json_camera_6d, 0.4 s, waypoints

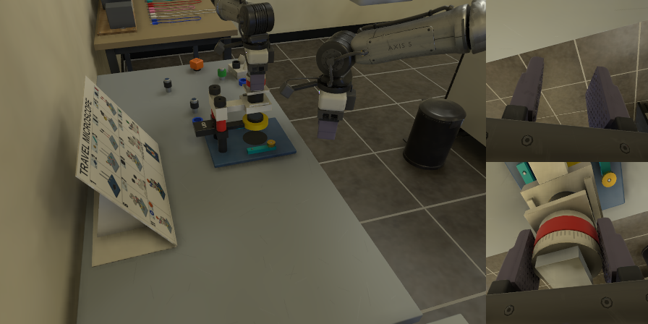R 36 -234 1032, 1 77 64, -10 -64 76, 55. L 190 -80 819, 1 77 64, 19 -63 75, 44. Base. Camera 694, -1 -77 -64
{"right": {"position": [0.036, -0.234, 1.032], "rotation": [-0.995, 0.071, -0.070, -0.100, -0.636, 0.765], "gripper": 0.055}, "left": {"position": [0.190, -0.080, 0.819], "rotation": [-0.981, -0.120, 0.153, 0.195, -0.627, 0.755], "gripper": 0.044}, "base": [0.000, 0.000, 0.000]}

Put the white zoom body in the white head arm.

{"right": {"position": [0.037, -0.214, 1.048], "rotation": [-0.995, 0.071, -0.071, -0.100, -0.636, 0.765], "gripper": 0.049}, "left": {"position": [0.190, -0.080, 0.819], "rotation": [-0.981, -0.120, 0.153, 0.195, -0.626, 0.755], "gripper": 0.044}, "base": [0.000, 0.000, 0.000]}
